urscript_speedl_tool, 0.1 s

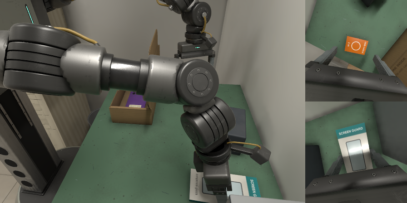R 149 456 255, 29 96 -6, -18 0 -98, 81. L 139 388 650, 3 99 -16, -98 0 -20, 110. Base. Camera 474, -2 61 79, 100 3 0

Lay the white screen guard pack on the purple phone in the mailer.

speedl(in_tool([0.005, -0.008, -0.148, 0.04, 0.00, -0.13]), a=5) # right
rq_move(88) # right
speedl(in_tool([0.000, 0.000, 0.000, 0.00, 0.00, 0.00]), a=5) # left
rq_move(0) # left
set_base([0.000, 0.000, 0.00])
